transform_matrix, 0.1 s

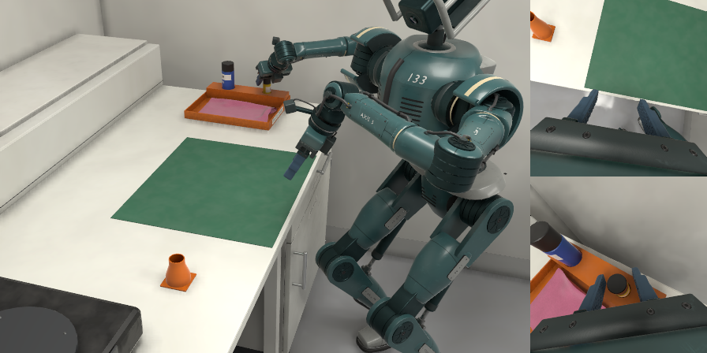R 154 -681 85, -3 -71 -70, -100 4 0, 47. L 431 40 166, 34 -32 -88, -69 -73 0, 70. Base. Camera 1016 1086 824, -38 -78 -50, -90 44 1
right matrix: -0.026 -0.999 -0.029 0.154 -0.701 0.039 -0.712 -0.681 0.713 0.002 -0.702 0.085; gripper: 0.047
left matrix: 0.641 -0.688 0.340 0.431 -0.610 -0.726 -0.318 0.040 0.466 -0.003 -0.885 0.166; gripper: 0.070
base: 0.000 0.000 0.000

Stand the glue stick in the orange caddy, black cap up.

right matrix: -0.026 -0.999 -0.029 0.153 -0.701 0.039 -0.713 -0.672 0.713 0.002 -0.701 0.119; gripper: 0.058
left matrix: 0.641 -0.688 0.340 0.431 -0.610 -0.726 -0.318 0.040 0.466 -0.003 -0.885 0.167
